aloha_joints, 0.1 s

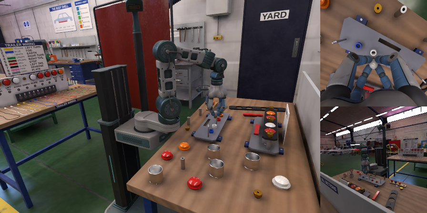R joints 9 -53 -9 123 -1 65 -26, 417 165 116, -1 0 -100, 32 95 0, 17, tips 0 -18 157, 18 0 157, 0 18 157, -18 0 157. Torso joints 539. Base. Camera 642 -802 524, -48 80 -35, 87 49 -7
[0.154, -0.926, -0.150, 2.155, -0.012, 1.139, -0.460, 0.11, 0.000, -0.018, 0.157, 0.018, 0.000, 0.157, 0.000, 0.018, 0.157, -0.018, 0.000, 0.157, 0.539, 0.000, 0.000, 0.000]

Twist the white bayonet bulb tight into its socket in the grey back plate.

[0.161, -0.937, -0.136, 2.191, -0.002, 1.083, -0.497, 0.02, 0.000, 0.001, 0.146, -0.009, 0.000, 0.139, 0.000, -0.010, 0.139, 0.010, 0.000, 0.140, 0.539, 0.000, 0.000, 0.000]
